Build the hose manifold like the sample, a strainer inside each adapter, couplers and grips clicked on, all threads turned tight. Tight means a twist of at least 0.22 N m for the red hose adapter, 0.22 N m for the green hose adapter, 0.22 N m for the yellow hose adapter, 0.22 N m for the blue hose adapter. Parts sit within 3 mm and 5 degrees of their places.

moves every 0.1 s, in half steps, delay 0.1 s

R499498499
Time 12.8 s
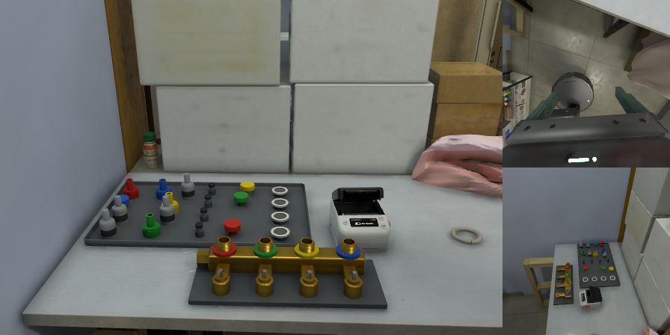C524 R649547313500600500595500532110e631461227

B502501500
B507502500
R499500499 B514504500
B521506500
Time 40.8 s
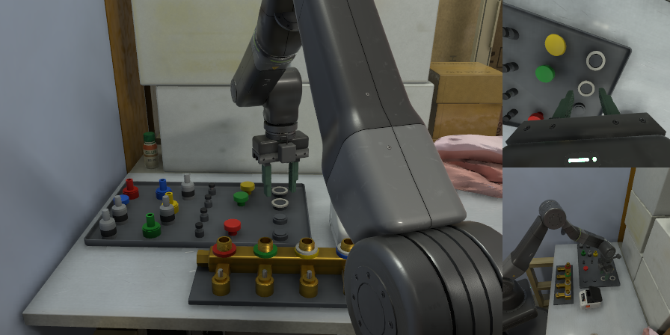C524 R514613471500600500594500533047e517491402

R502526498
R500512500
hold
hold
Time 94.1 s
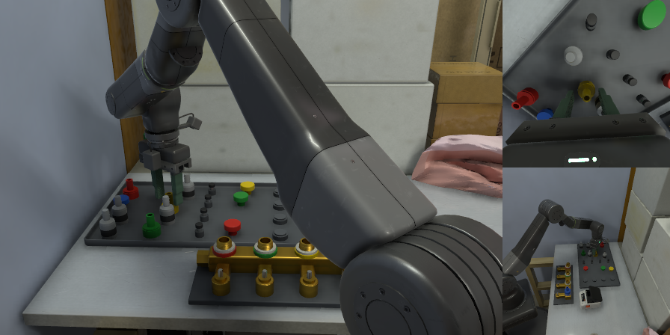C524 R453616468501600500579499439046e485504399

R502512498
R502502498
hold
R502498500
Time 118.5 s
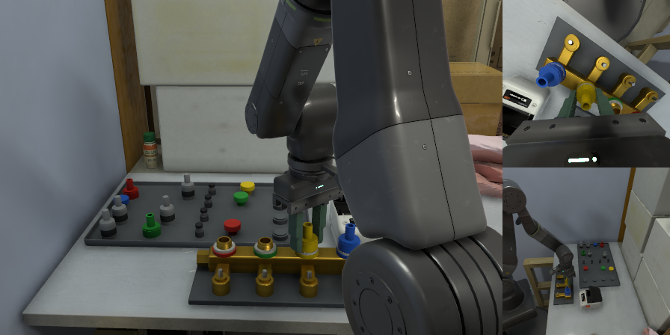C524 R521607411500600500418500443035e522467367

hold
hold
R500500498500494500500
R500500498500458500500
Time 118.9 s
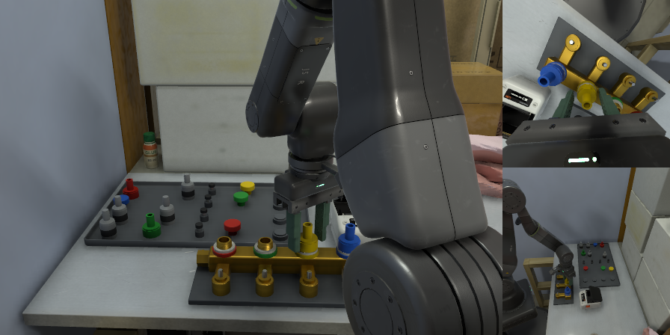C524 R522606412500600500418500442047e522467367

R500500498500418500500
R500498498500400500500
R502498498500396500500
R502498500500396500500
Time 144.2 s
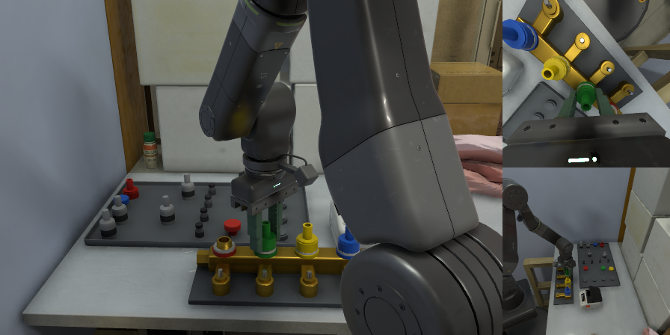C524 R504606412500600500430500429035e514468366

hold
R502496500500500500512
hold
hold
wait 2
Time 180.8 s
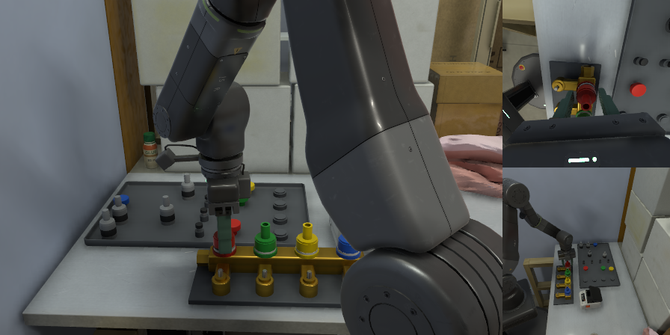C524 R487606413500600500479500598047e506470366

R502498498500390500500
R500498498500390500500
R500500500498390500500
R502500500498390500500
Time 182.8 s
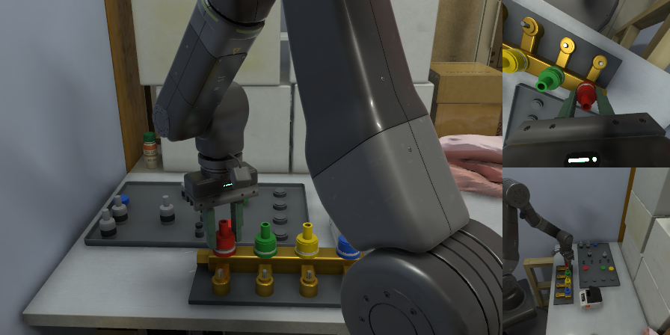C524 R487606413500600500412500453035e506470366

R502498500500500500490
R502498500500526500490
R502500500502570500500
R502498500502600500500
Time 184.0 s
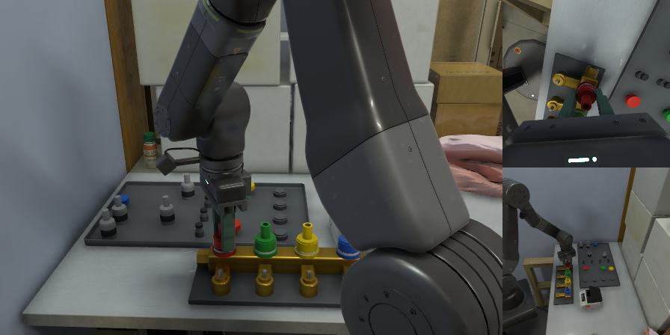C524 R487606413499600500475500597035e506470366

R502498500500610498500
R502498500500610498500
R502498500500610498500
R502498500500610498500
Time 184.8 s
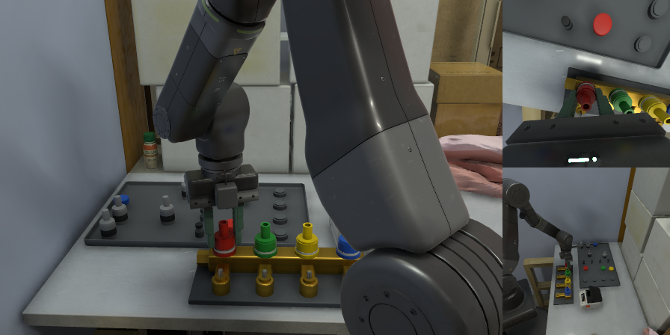C524 R487606413500600500599500516035e506470366

R502496500500610500500
R502496500500610500500
R502496500500610500500
R502496500500610500500
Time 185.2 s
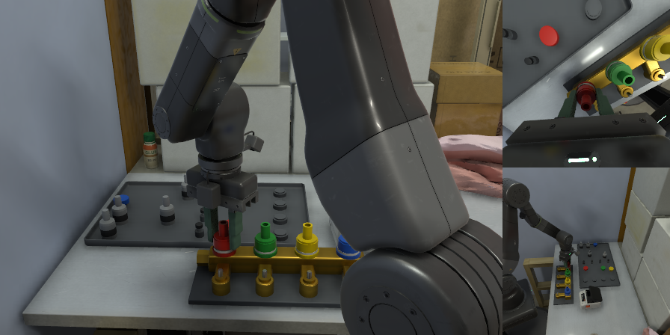C524 R487606413500600500578500437035e506470366

R502496500500610500500
R502496500500610500500
R502496500500610500500
R502496500500610500500
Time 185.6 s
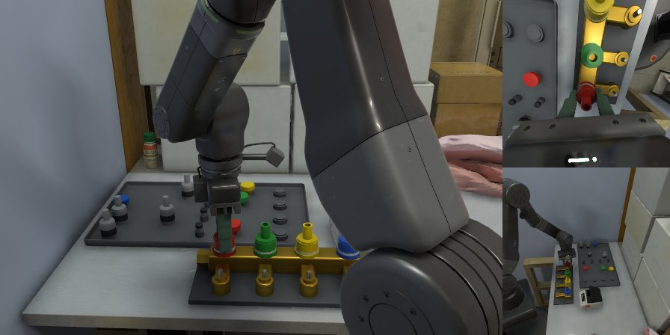C524 R487606413500600500506500400035e506470366

R502496500500610500500
R502496500500586500500
R502496500500542500500
hold
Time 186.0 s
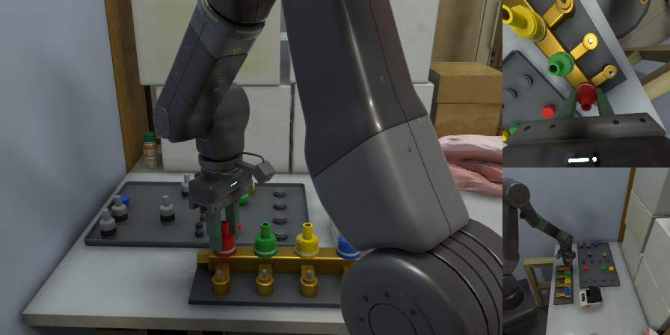C524 R487606413500600500441500419035e506470366

hold
R502496500500498500512
hold
hold
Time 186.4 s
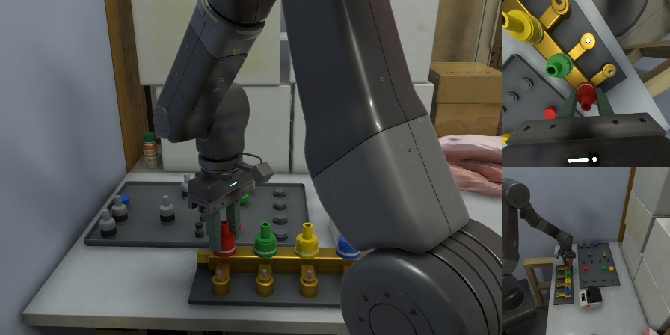C524 R487606413500600500439500420035e506470366

hold
R502498498500492500500
R502500498500454500500
R502500500500412500500
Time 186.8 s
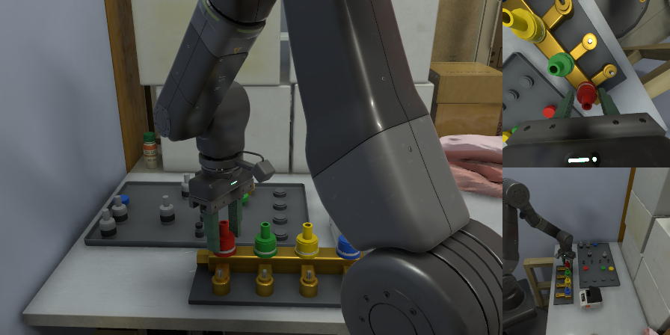C524 R487606413500600500445500416047e506470366

R500500500500394500500
R500498498500390500500
R502498498500390500500
R502498500500390500500
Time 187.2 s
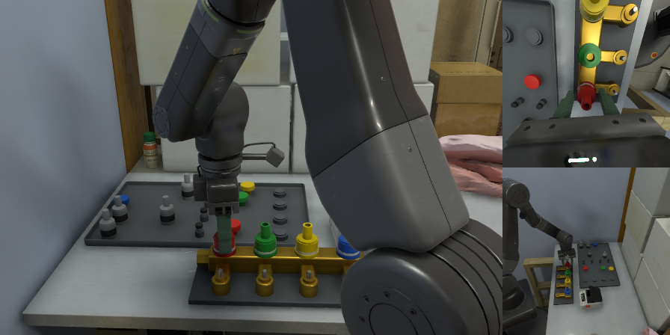C524 R487606413500600500522500402047e506470366

R502500500500390500500
R502500500500390500500
R502498498500390500500
R500498498498390500500
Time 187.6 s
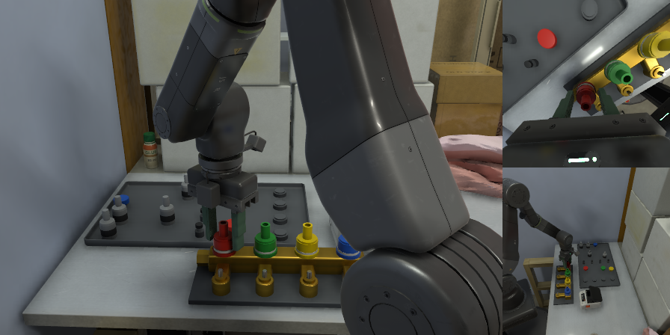C524 R487606413500600501587500451047e506470365

R500498498498390500500
R502500500500390500500
R502500500500390500500
R502500500500390500500
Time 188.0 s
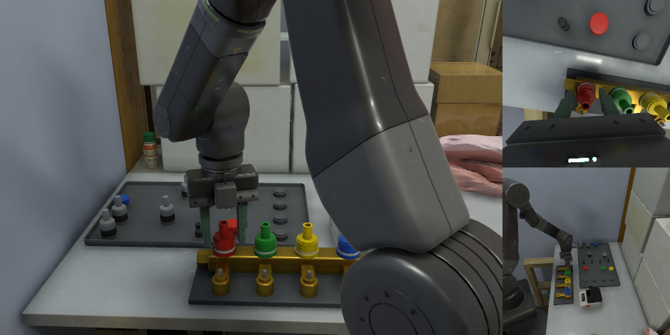C524 R487606413500600500595500532047e506470365

R500498500500390500500
R500498498500390500500
R502498498500390500500
R502498498500392500500
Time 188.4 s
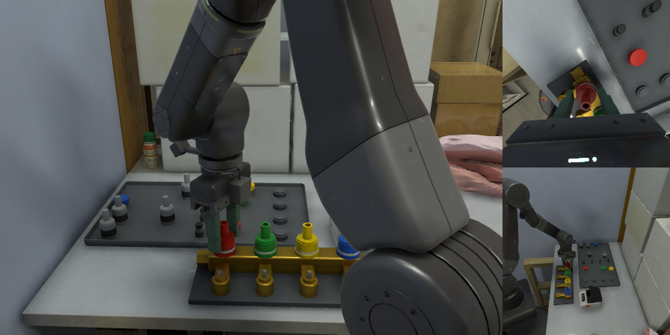C524 R487606413500600500540500592047e506470365

R502500500498392500500
R500500500498390500500
R500500500500390502500
R502498498500390502500
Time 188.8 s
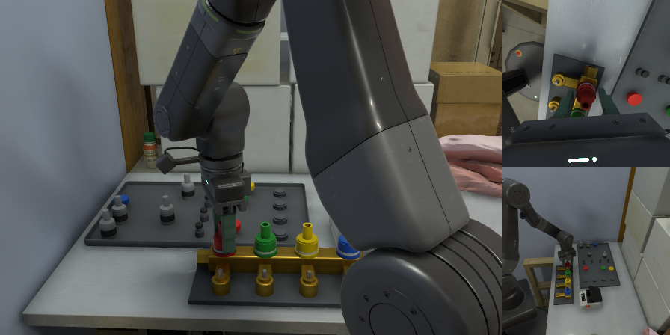C524 R487606413500600499459501591047e506470366

R502498498500390500500
R502498500500390500500
R500498500500390500500
R502498500500390500500
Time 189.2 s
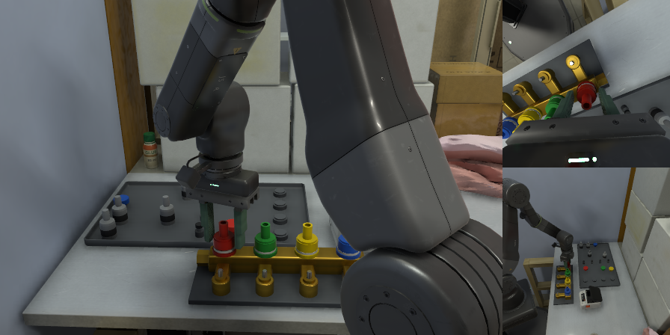C524 R487606413500600499405500531047e506470366

R502500498500390502500
R502500498500398502500
R500498500500436500500
R500498500
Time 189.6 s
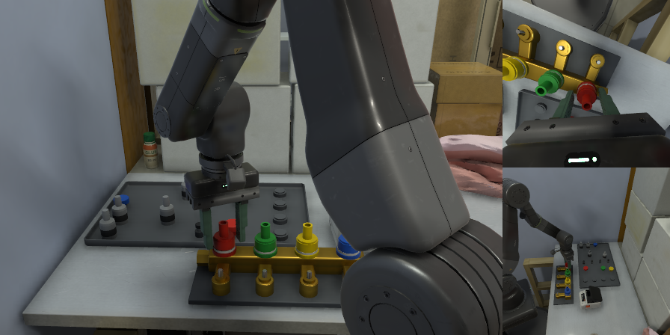C524 R487606413500600500410500456047e506470366

hold
R502500498500500500500
R502500498500500500460
R502498500500500500460
R502498500500500500460
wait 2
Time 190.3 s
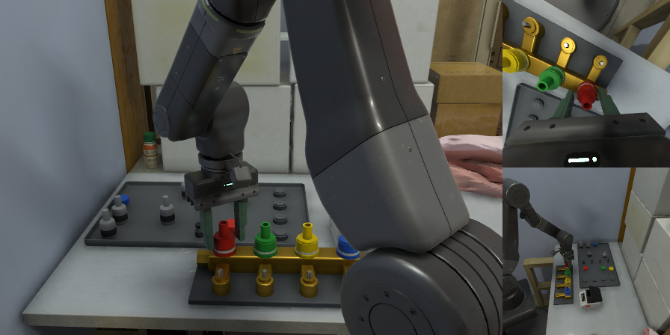C524 R487606413500600500412500453047e506470366

R502500500500500500464
R502500500500508500500
R502500500500546500500
R502500500500588500500
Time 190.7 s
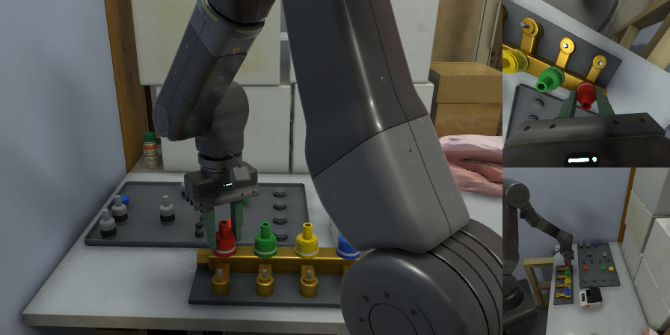C524 R487606413500600499411500455035e506470366

R502500500502608500500
R502500500502610500500
R502500500502610500500
R502500500500610500500
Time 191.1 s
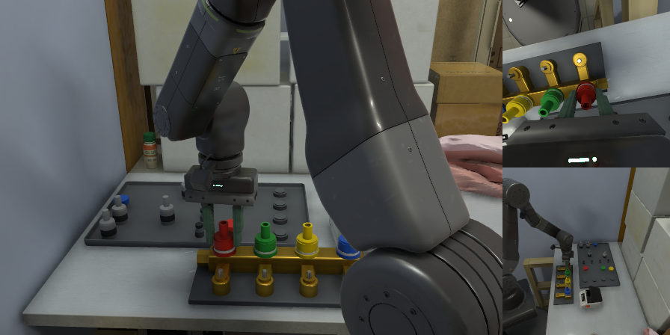C524 R487606413500600499404500527035e506470366

R502498500500610500500
R502498500500610498500
R502498500500610498500
R502498500500610498500
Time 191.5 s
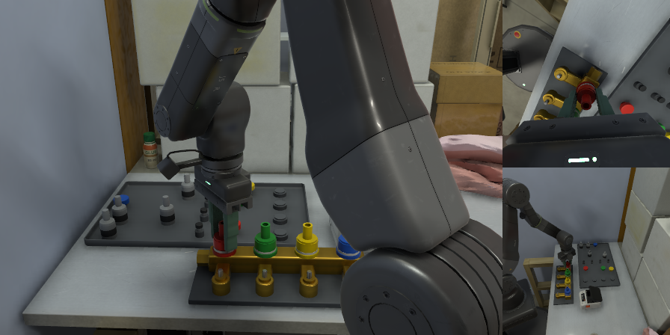C524 R487606413499600500455500589035e506470366

R502498500500610498500
R502498500500610498500
R502498500500610498500
R502498500500610498500
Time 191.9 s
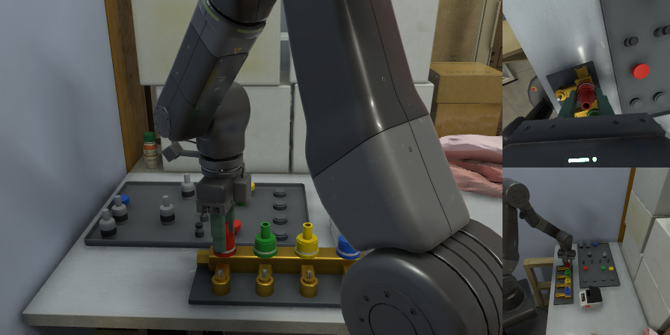C524 R487606413499600500526500596035e506470366

R502498500500610500500
R502498500500610500500
R502498500500610500500
R502498500500610500500
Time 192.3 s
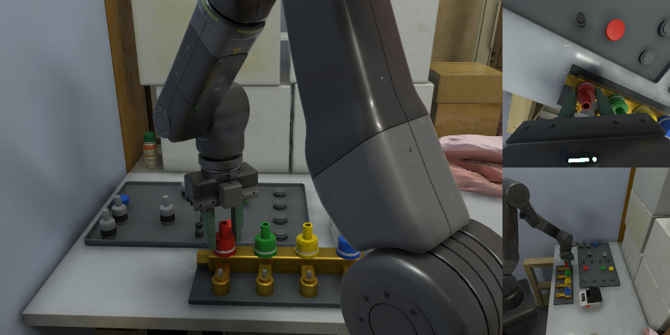C524 R487606413500600500593500536035e506470366

R502498500500610500500
R502498500500610500500
R502498500500610498500
R502498500500610498500
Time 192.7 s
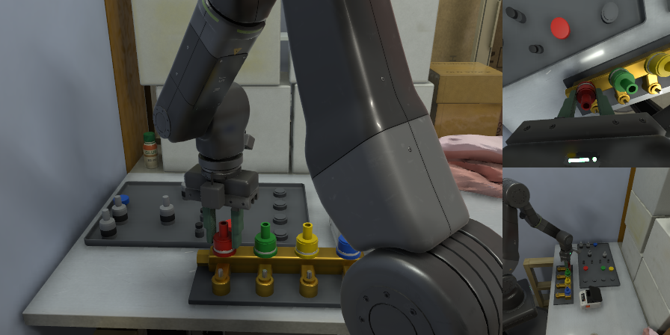C524 R487606413500600500589500455035e506470366

R502498500500610498500
R502496500500610498500
R502496500500610498500
R502496500500610498500
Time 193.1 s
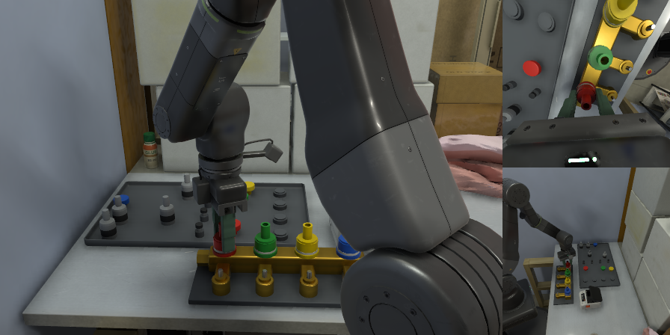C524 R487606413500600500526500404035e506470366

R502496500500610498500
R502496500500602500500
R502496500500564500500
hold
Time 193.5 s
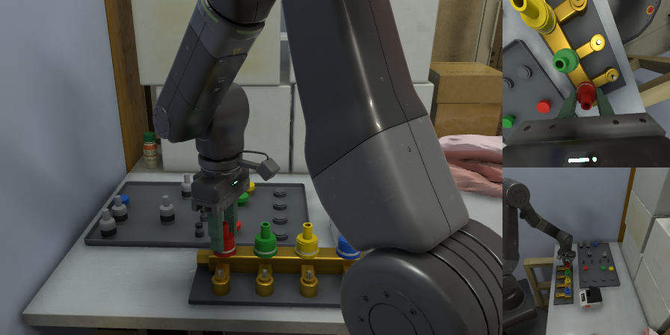C524 R487606413500600500448500415035e506470366

R502496500500504500500
hold
hold
R502496500500498500512
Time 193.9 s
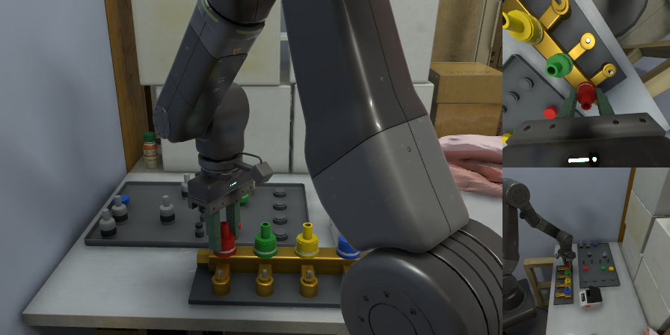C524 R487606413500600500439500420035e506470366

hold
hold
hold
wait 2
R502500498500492500500
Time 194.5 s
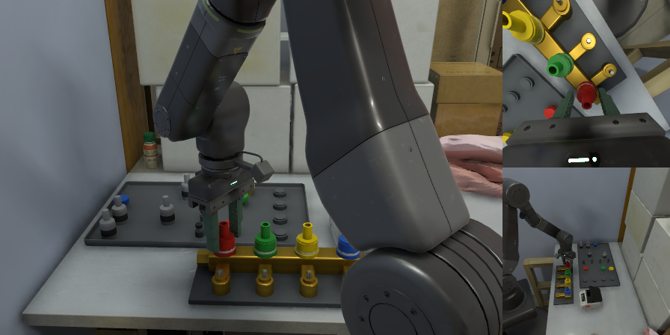C524 R487606413500600500440500420047e506470366

R502500498500458500500
R502498500500420500500
R500498500500402500500
R500500498500398500500
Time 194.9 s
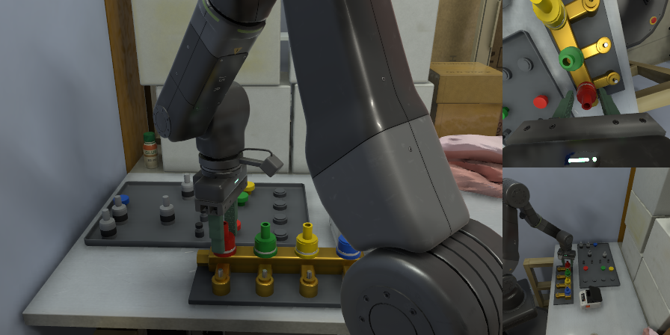C524 R487606413500600500477500403047e506470366

R502500498500398500500
R502498500500398500500
R502498500500398500500
R502500500498398500500
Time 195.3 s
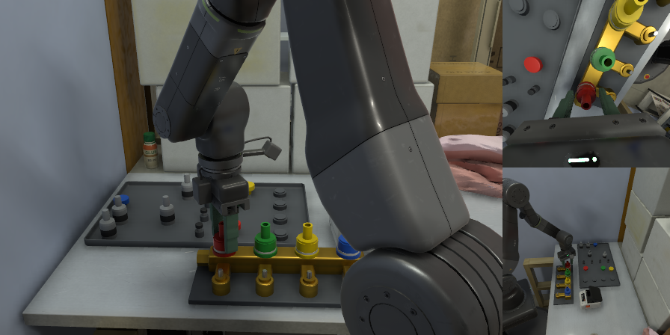C524 R487606413500600501552500414047e506470365

R502500498498400500500
R500498498500400500500
R500498498500398500500
R502498500500398500500
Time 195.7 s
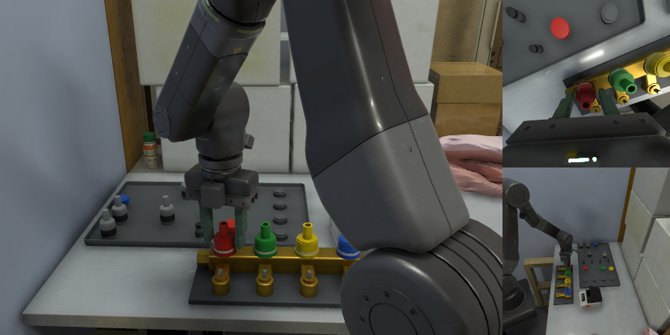C524 R487606413500600500597500474047e506470365

R502500500500398500500
R500500500500398500500
R500500498500400500500
R502498498500406500500
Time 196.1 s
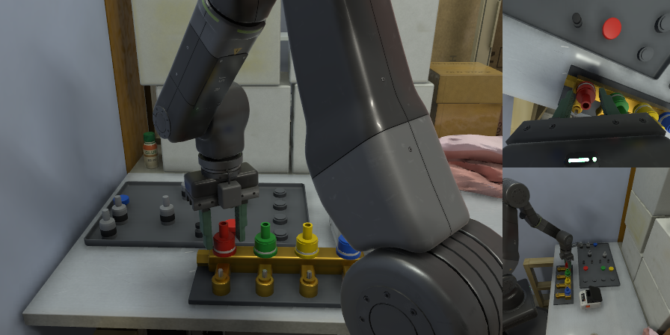C524 R487606413500600500587500549047e506470366

R502498500500440500500
hold
hold
hold
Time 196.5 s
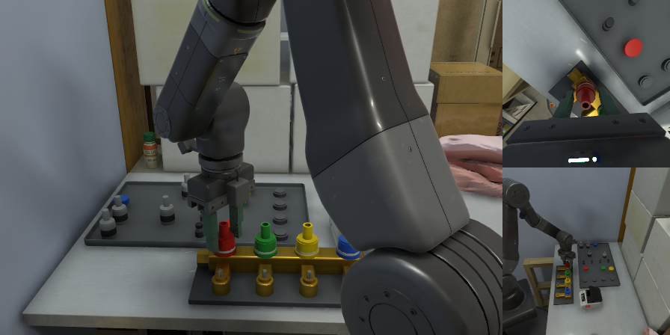C524 R487606413500600500564500577047e506470365

R502498498500500500460
R502498498500500500460
R502500498500500500460
hold
R500500500500500500464
hold
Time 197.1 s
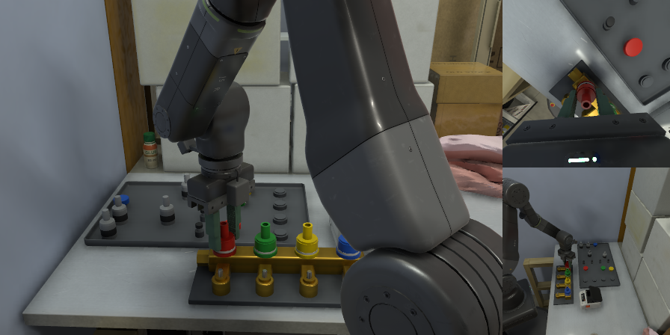C524 R487606413500600500564500577035e506470365

R500500500500522500500
R502500500500560500500
R502500500500586500500
R502500500500594500500
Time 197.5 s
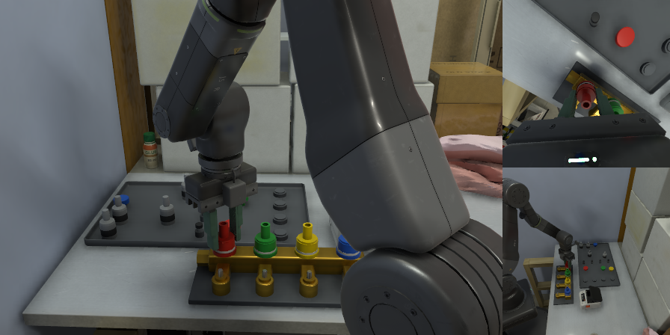C524 R487606413500600500584500555035e506470365

R502498502500594500500
R502498502500594500500
R502498502502596500500
R502498502502596500500
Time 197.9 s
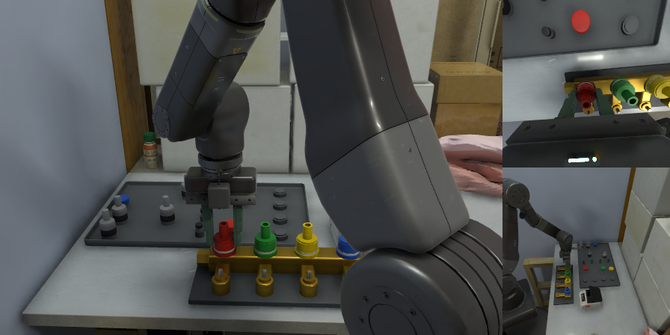C524 R487606413500600500599500486035e506470366

R502498502502594500500
R502498502502594500500
R504498501500594500500
R504498501500594498500
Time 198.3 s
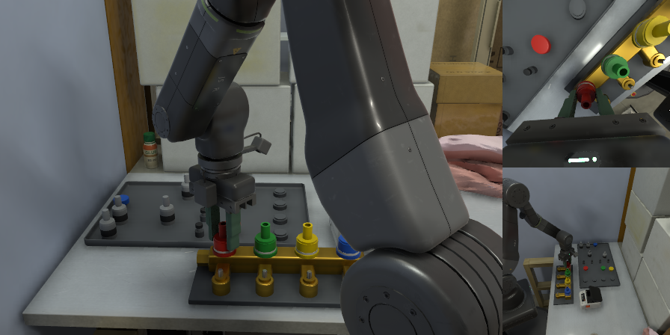C524 R486606413500600500566500424035e506470365

R504498499502584498500
R502498500502568500500
R502498500500546500500
R502498500500524500500
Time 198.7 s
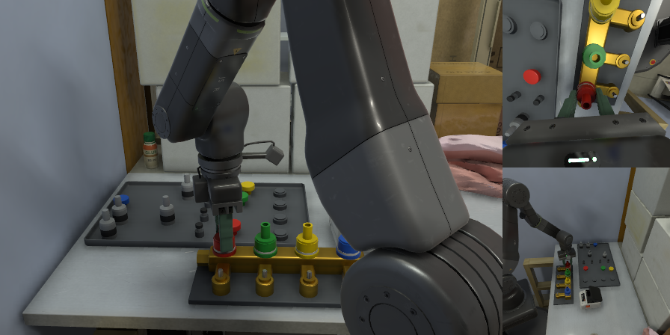C524 R487606413500600500518500402035e506470366

hold
hold
R500498500500506500512
hold
hold
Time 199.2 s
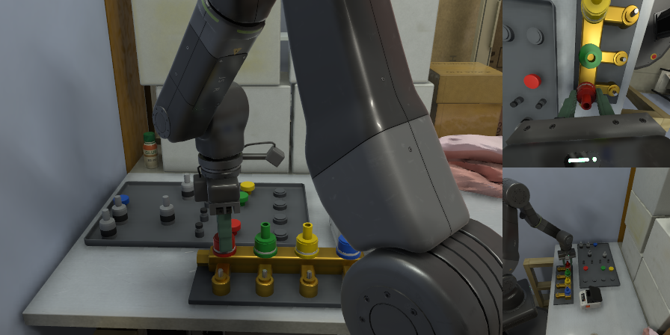C524 R487606413501600500513500401035e506470366

hold
R502494498
R502470498
R500444500
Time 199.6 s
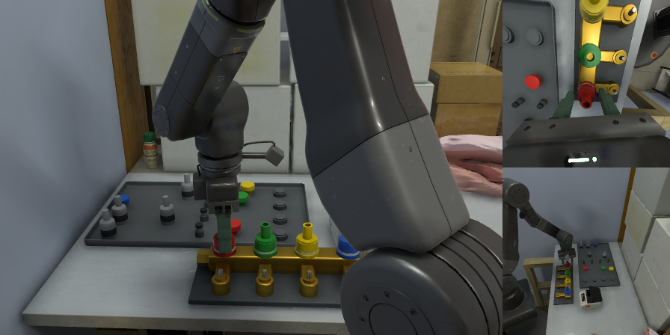C524 R487605413501600500511500401047e506470365

R496424511500494500500
R490420524500488500500
R476442549500484500500
R464472573500480500500
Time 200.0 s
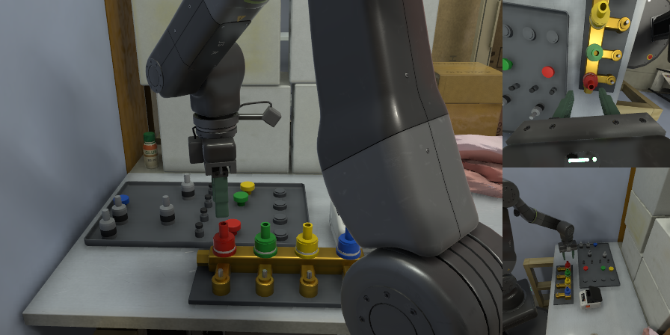C524 R485591416500600500515500401047e513466358

R456504589500480500500
R456526589500480500500
R460548576500480500500
R470560560500480500500
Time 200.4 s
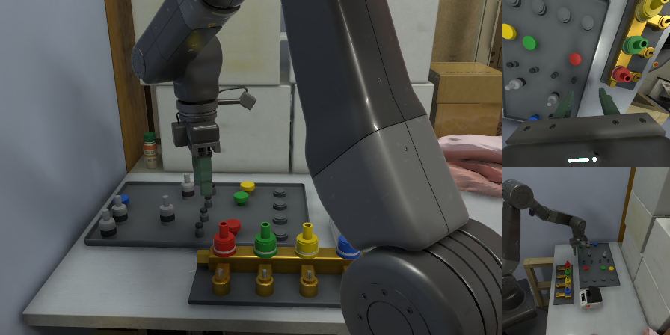C524 R475591436501600500532500405047e506472369

R484560535500484502500
R496550513502490502500
R500526500
hold
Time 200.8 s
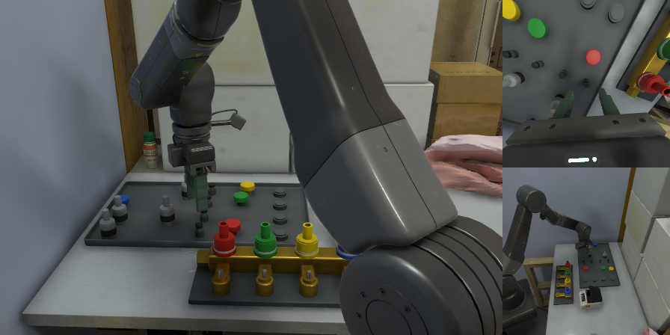C524 R472603442500600500541500409047e499480380

hold
hold
R502518500500500500479
R502536500
R502542498
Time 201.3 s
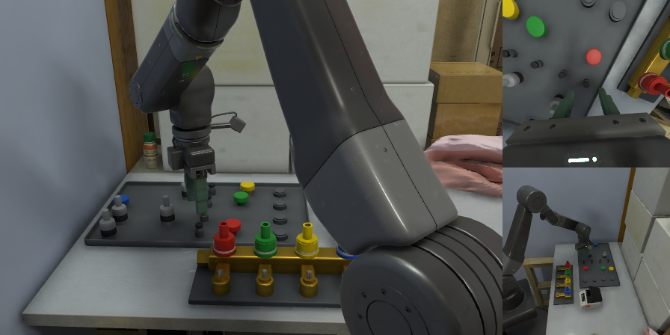C524 R472605442500600500541500409047e498482381

R502540498
R502530498
R500520500
R500510498
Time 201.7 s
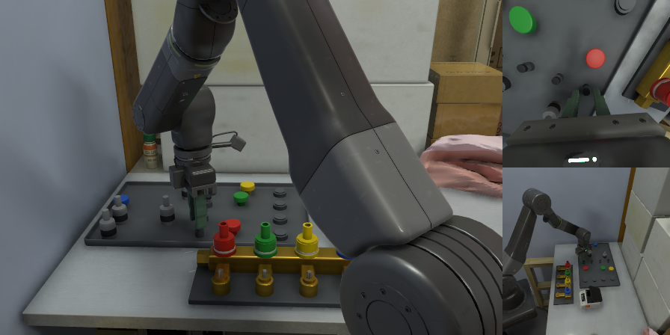C524 R472614442500600500541500409026e495486385

hold
R502498500
hold
hold
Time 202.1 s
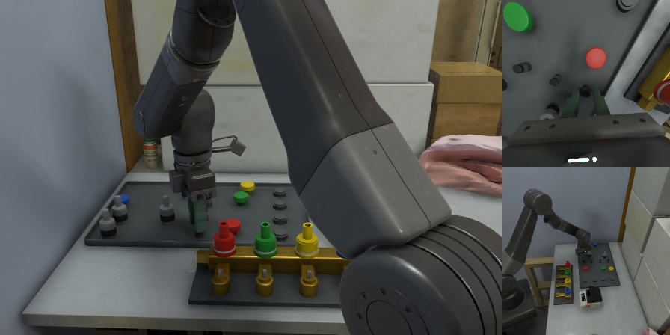C524 R472615442500600500541500409026e494486386

hold
R502498498500500500496
hold
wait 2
R500498500500500500496
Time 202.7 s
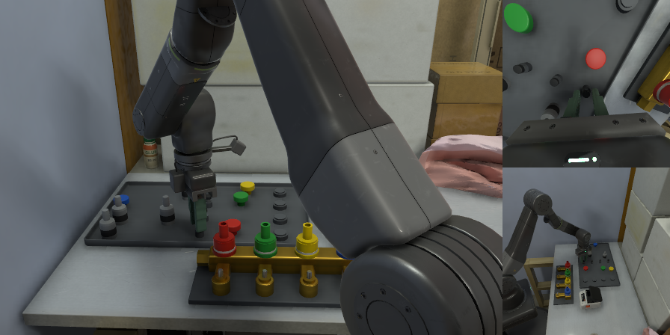C524 R472615442500600500541500409022e494486386

hold
R502498498500500500496
hold
R502500498500500500496
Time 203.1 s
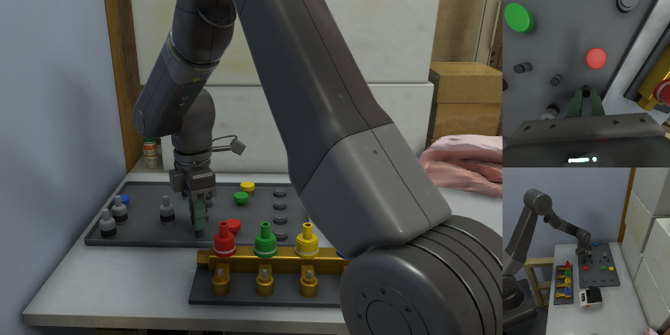C524 R472615442501600500541500409015e494486386

hold
R502494500500500500496
R502482500
R502468500
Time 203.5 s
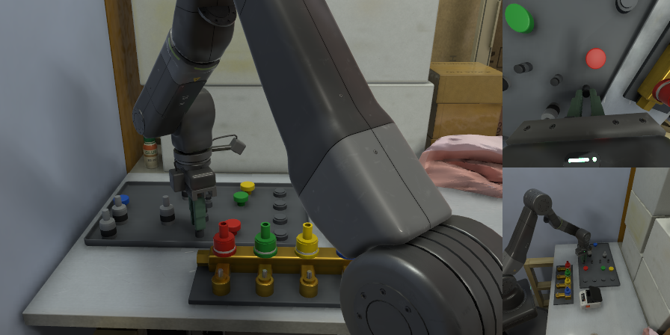C524 R472614442501600500541500409013e494486386

R502456498
R504440497
R508418497
R519406491
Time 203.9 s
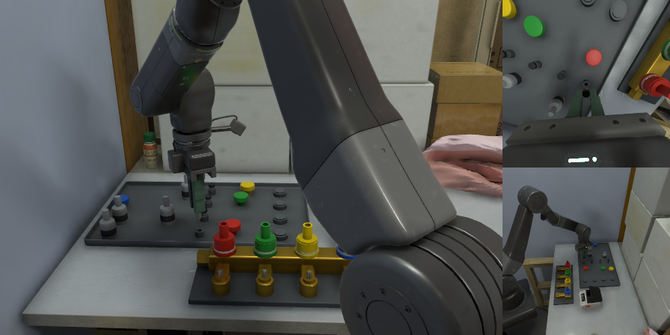C524 R472603442501600500541500409013e498482381

R535406482
R556424472
R577448464
R588468458500502500500
